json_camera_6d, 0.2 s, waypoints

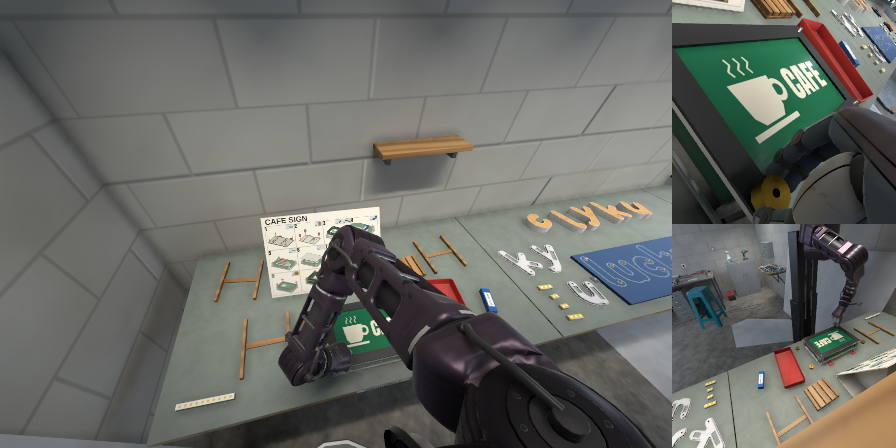R 1 376 642, 0 74 67, 87 -33 36, 20, tips 13 23 104, 20 55 106, 4 54 105, -8 35 48, -18 34 44. Base. Head -28 42. Camera 1608, 0 -74 -67
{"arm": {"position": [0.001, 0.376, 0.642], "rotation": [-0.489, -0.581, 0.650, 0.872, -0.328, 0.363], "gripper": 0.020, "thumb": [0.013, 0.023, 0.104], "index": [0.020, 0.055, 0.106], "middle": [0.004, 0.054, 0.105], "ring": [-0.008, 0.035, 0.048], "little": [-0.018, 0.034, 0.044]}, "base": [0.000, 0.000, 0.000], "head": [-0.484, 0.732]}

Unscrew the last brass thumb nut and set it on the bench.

{"arm": {"position": [0.001, 0.377, 0.641], "rotation": [-0.264, -0.643, 0.719, 0.965, -0.177, 0.196], "gripper": 0.025, "thumb": [0.014, 0.019, 0.104], "index": [0.021, 0.058, 0.106], "middle": [0.004, 0.058, 0.105], "ring": [-0.008, 0.035, 0.047], "little": [-0.017, 0.034, 0.044]}, "base": [0.000, 0.000, 0.000], "head": [-0.483, 0.733]}
